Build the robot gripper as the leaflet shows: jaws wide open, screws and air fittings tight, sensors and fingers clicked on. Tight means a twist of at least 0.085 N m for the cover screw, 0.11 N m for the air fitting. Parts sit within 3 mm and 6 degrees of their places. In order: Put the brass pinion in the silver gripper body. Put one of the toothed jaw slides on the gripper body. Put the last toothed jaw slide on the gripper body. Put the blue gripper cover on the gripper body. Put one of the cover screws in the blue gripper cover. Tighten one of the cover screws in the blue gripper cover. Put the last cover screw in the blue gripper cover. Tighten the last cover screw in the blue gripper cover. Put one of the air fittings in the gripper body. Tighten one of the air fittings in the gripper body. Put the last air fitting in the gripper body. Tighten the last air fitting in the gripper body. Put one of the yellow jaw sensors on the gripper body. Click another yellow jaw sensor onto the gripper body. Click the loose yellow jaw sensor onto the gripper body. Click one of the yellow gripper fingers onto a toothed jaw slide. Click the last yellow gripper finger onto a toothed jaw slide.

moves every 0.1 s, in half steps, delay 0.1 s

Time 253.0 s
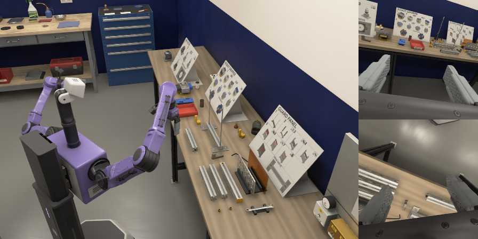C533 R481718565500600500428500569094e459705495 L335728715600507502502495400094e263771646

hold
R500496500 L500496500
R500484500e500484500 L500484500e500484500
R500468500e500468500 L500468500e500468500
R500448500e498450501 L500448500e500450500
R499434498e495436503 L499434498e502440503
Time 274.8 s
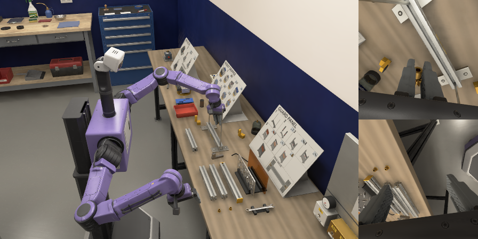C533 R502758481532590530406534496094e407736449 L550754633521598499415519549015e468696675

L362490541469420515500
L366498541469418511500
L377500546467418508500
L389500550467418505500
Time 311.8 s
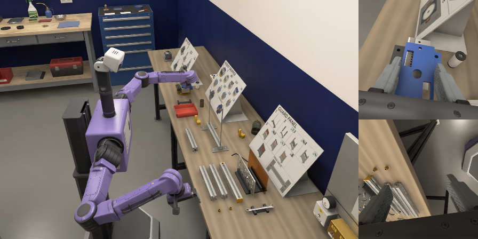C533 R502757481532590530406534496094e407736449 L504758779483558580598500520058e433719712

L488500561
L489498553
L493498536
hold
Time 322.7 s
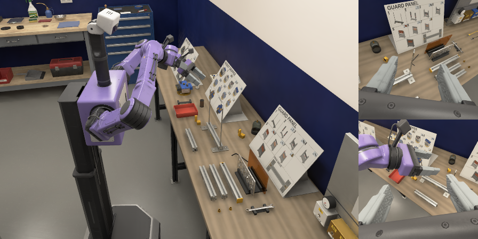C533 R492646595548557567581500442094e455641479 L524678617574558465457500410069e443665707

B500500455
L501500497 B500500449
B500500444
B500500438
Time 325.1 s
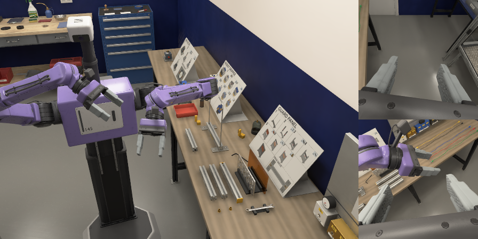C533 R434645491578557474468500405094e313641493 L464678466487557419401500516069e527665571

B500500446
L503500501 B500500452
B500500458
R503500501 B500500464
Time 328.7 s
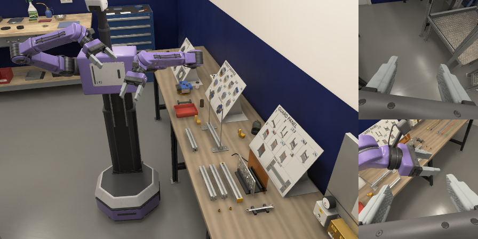C533 R409645609571557458449500414094e291641636 L433678579471557423407500535069e516665669

B421500505
B421499506
B420499505
B420500504
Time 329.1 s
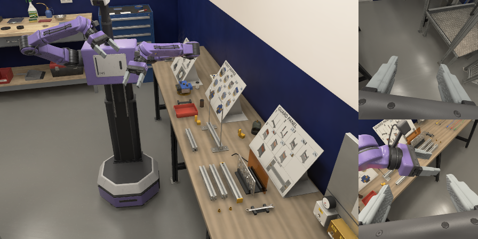C533 R407645642571557459450500413094e289641667 L432678613472557423406500534069e514665703

B421500504
B422500505
B423499506
B424499505
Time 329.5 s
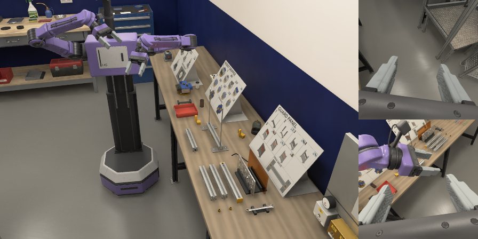C533 R405645676572557460451500413094e287641699 L431678646473557423406500533069e511665738

B425500504
B427500503
B429500504
B430500505
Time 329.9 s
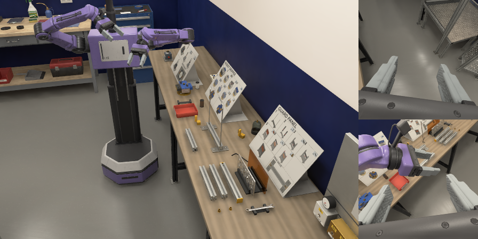C533 R403645707572557461452500412094e284641729 L429678678474557422405500532069e508665771

B432500504
B435499505
B438499505
B440500503
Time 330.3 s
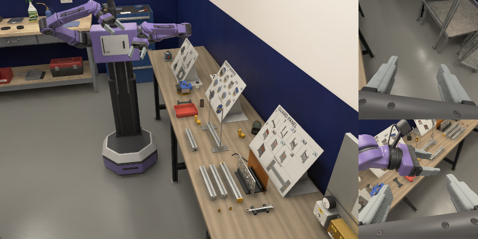C533 R401645736573557462454500411094e282641756 L427678707475557422405500530069e505665801

B443500502
B446500503
B449500504
B453500503
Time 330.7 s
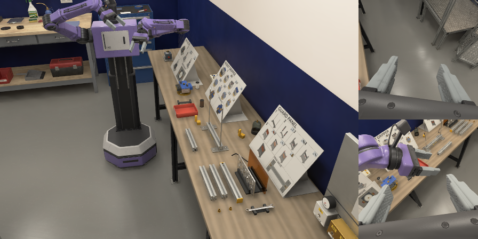C533 R399645760573557463455500411094e279641779 L425678731476557422404500529069e502665826

B456500503
B460500503
B463500503
B467500502
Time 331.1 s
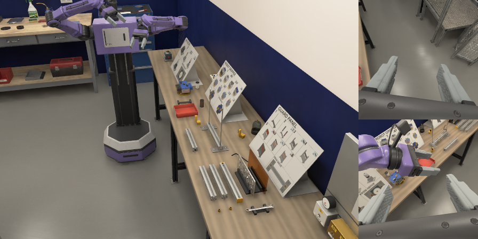C533 R397645779573557463455500411094e277641797 L423678750476557421404500529069e500665845

B471500502
B476500502
B480500502
B483500501
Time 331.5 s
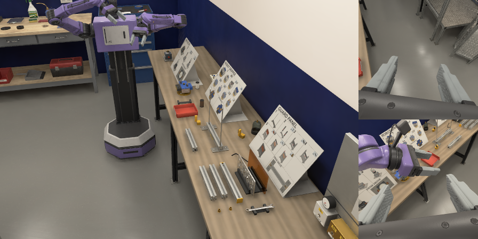C533 R396645791574557464456500410094e276641808 L422678763477557421404500528069e498665858

B487500501
B492500501
B496500500
hold
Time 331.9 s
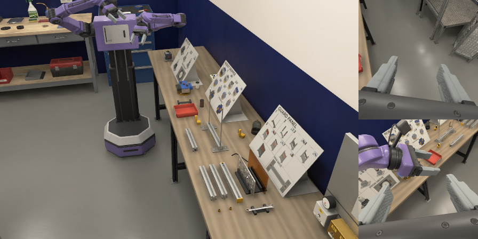C533 R395645797574557464456500410094e275641814 L422678769477557421404500528069e497665864

hold
hold
hold
hold
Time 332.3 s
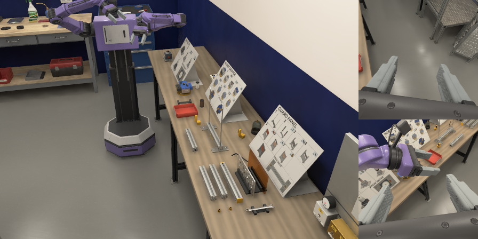C533 R395646796574557464456500410094e275641814 L422678768477557421404500528069e497665864

B501500501
B506500508
B514500519
L502502496 B523501533
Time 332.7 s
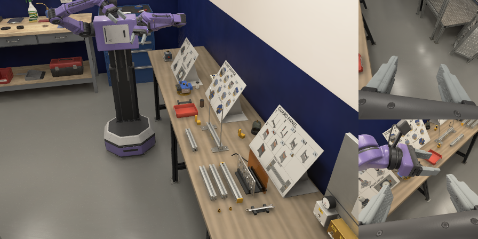C533 R395645797574557464456500410094e276641813 L422678769477557421404500528069e498665864

B531501545
R507504493 L508504494 B539502555
B546503563
B551503571
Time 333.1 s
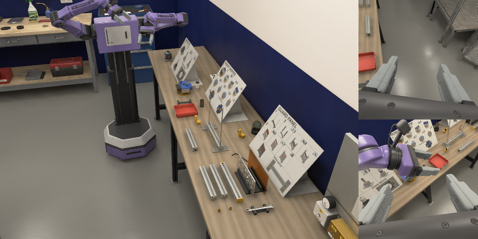C533 R409645789578557473467500405094e288641791 L439678764487557419401500516069e502665868

R504500499 B555504575
B558504579
B559504581
B558504579
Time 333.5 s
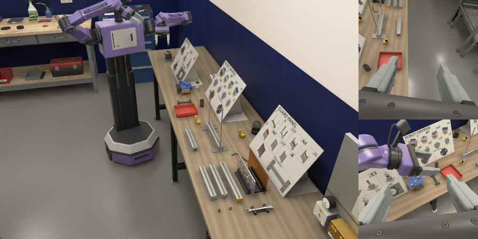C533 R436645779582557491489500401094e318641755 L471678761505557418400500494069e510665877

B556504578
B553504573
B548503566
B542503556
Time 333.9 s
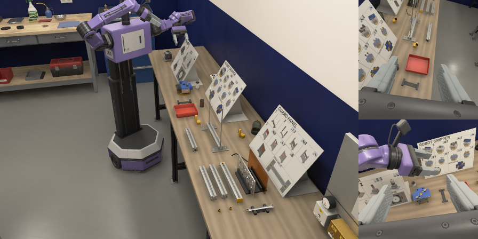C533 R467646775581557510511500401094e356641725 L504678765523557421404500472069e516665887

B535502547
B527501536
B518501524
L493496500 B509501512
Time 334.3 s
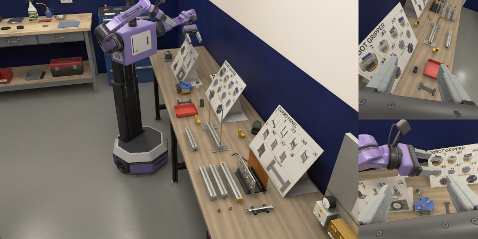C533 R486646776579557521525500403094e384641710 L525679772534557425409499458069e519665894

R491498501
hold
hold
hold
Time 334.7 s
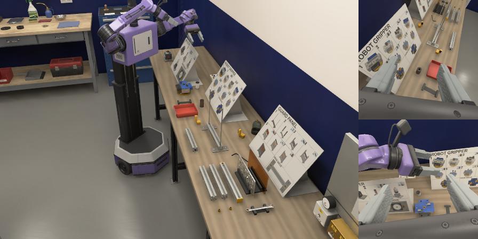C533 R489646776579557523527500404094e388641709 L527678773535557426410500457069e519665895

hold
hold
hold
hold
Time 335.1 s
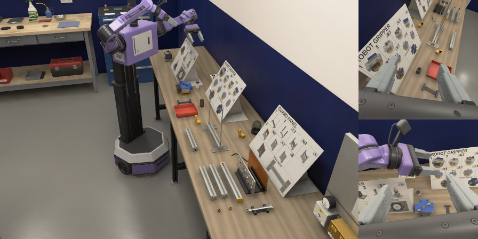C533 R488646776579557523527500404094e388641709 L527678773535557426410500457069e519665895

hold
hold
hold
L513524508507508503497
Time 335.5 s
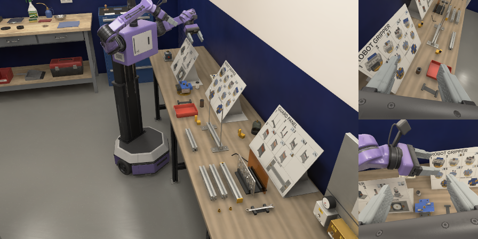C533 R488646776579557523527500404094e388641709 L527678773536557426410500457069e519665895

L528548517513516506500
L548584528523528509500
L564608539531536511491
L574628549537542512500
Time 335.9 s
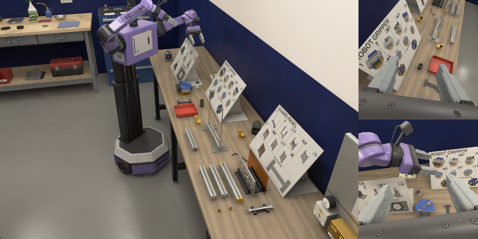C533 R488646776579557523527500404094e388641709 L529682774531561427408500461066e519667897

L578634559538544511495
L576638567539546508500
L574636576539546505495
L573634584540546502500
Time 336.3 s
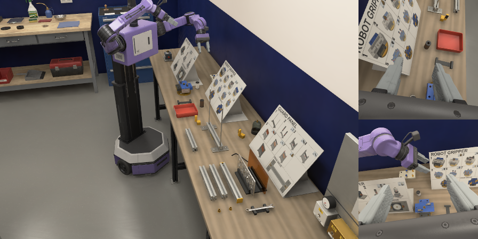C533 R488646776579557523527500404094e388641709 L540701782512575435402500481052e518672899

L571630592540544499496
L569628600539544498500
L566622607538542496496
L562618615537542494500
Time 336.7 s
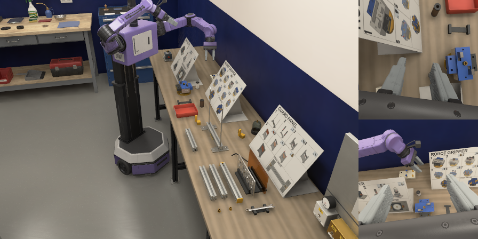C533 R488646776579557523527500404094e388641709 L553724797496589454400500508043e519674898

L559614622535540491496
L554610628534538489500
L553606633533536488497
L551604634532536486500
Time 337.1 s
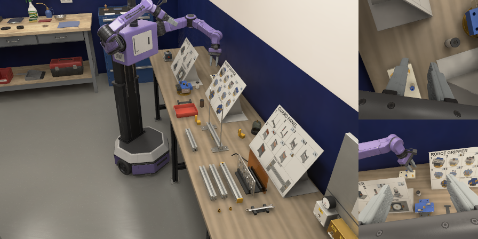C533 R488646776579557523527500404094e388641709 L562743815491596472404500529035e519676898

L551600634530536487497
L549598628529534486500
L545592619524530486500
L537582595521524488500e497520507
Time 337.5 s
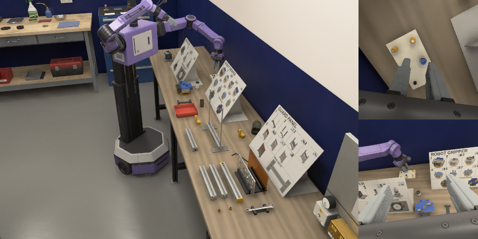C533 R488646776579557523527500404094e388641709 L570758835494599489412500547029e519679900

L528568570515518490500
L516544542
hold
hold
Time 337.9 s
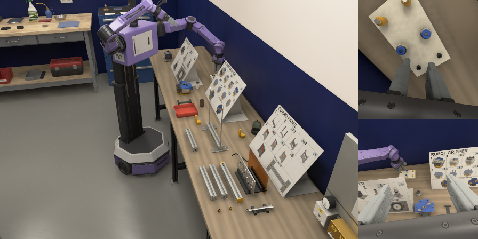C533 R488646776579557523527500404094e388642709 L575770848498600499417499556029e518682900

hold
hold
hold
L499520503
L497538507502500499500
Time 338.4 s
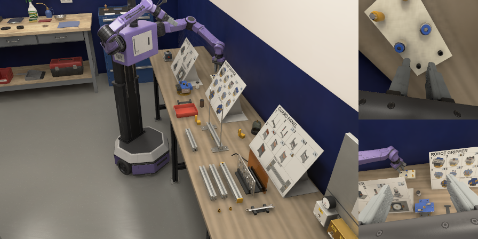C533 R488646776579557523527500404094e388642709 L575771849499600500418500557029e518682900

L497546507
L499540506
L499526503
hold
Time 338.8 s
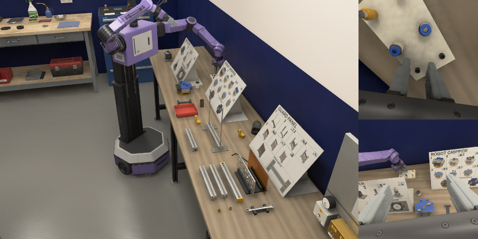C533 R488646776579557523527500404094e388642709 L575777850500600501418499557029e519683899

hold
hold
hold
L500500500500500500471
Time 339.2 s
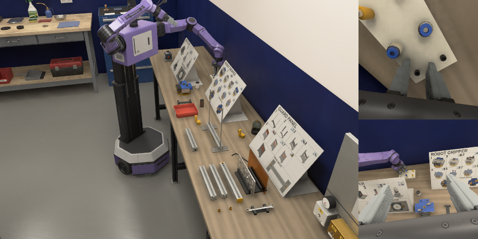C533 R488646776579557523527500404094e388642709 L575778850500600500418500557029e519684899

hold
hold
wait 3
L500470500
L500440500
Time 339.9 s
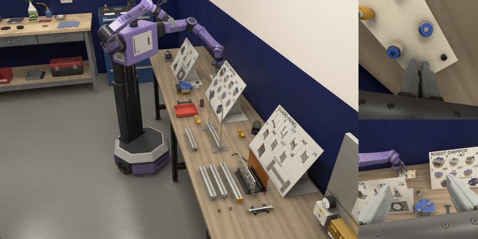C533 R488646776579557523527500404094e388642709 L575778850500600500418500557009e519684899

L499406498
L499386498
L497376495
L498372494
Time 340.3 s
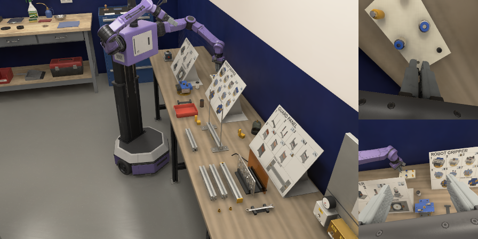C533 R488646776579557523527500404094e388642709 L575769850500600500418500557009e517681903

L496372491
L497372488
L493372483
L491370475502498499500
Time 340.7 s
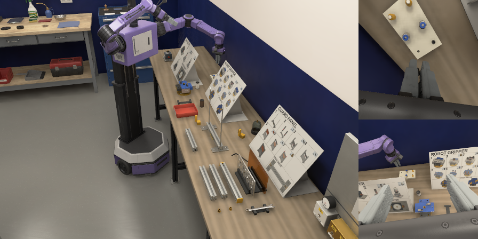C533 R488646776579557523527500404094e388642709 L574748849500600500418500557009e514678906

L486370457503498498500
L478374435504496495500e516466470
L465402401506494494500
L452438371504492492500
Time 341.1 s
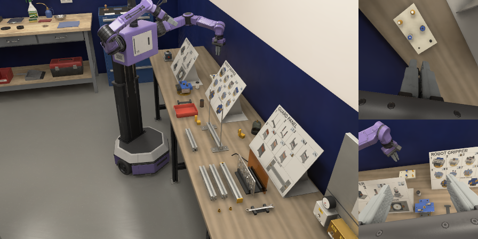C533 R488646776579557523527500404094e388642709 L573730845501600501417501556009e515674905

L436478350504490492500
L425504343503488493500
L411526348502486496500
L401538355499484498500
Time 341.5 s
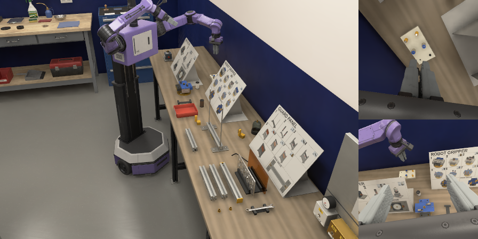C533 R488646776579557523527500404094e388641709 L565721823505600504415502552009e520668893

L392550363498482501500e527506407
L385556370498478501500e525516407
L377566380498470504500
L373572388496464505500
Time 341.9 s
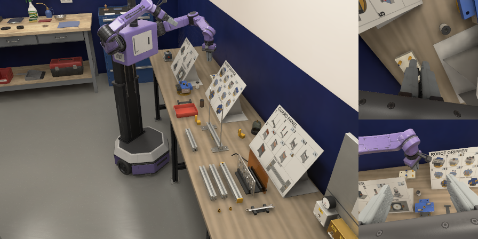C533 R488646776579557522527500404094e388641709 L549727801506600506410503544009e525667879

L368580398495452503500
L366584407493442504500
L369588419492428503500
L374588430492418503500
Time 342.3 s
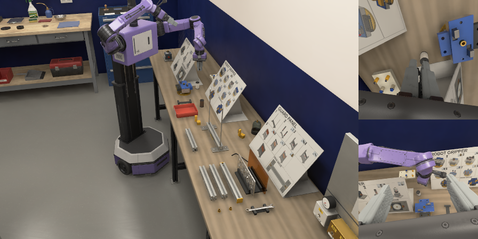C533 R488646776579557523527500404094e388641709 L530739784503600505403502522009e527672864

L389586442492414503500
L407582454491416501500e495574456
L433578468491432501500e493568468
L455572479494452502500
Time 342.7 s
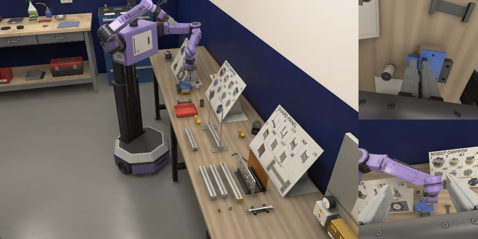C533 R488646776579557523527500404094e388641709 L512752774500600503402501479009e527682854

L476552489496472501500
L488530496
hold
hold
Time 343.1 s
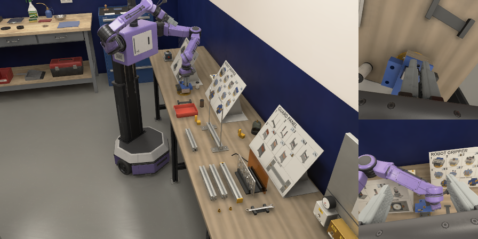C533 R488646776579557523527500404094e388641709 L507761771500600500409500459009e526689851

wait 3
L500500500
L500502500
L500504500
L498506501
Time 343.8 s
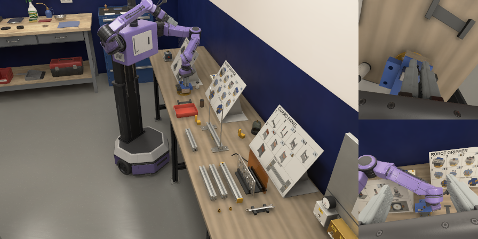C533 R488646776579557523527500404094e388641709 L507761771500600500409500459009e526689851

L498508501
L498508501
L500510500
L500510500
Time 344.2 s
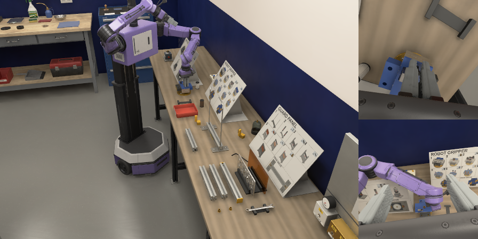C533 R488646776579557523527500404094e388641709 L506762771500600500409500459009e526690851

L500512500
L500512500
L500512500
L500512500
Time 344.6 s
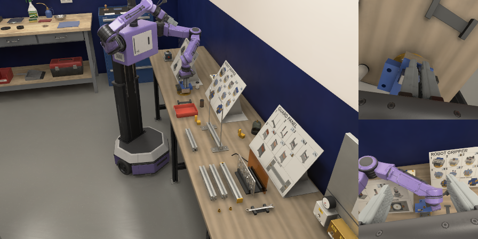C533 R488646776579557523527500404094e388641709 L506764771500600500409500459009e526690851

hold
hold
hold
hold
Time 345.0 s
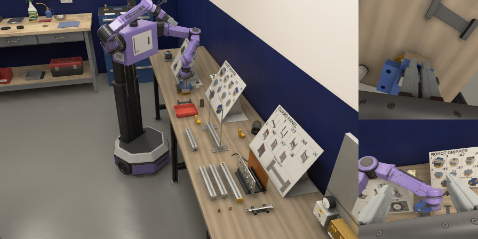C533 R488645776579557523527500404094e388641709 L506765771500600500409500459009e526691851

L496504498500550500500
L492502498500600500500
L488502501500642500500
L487502502500658500500
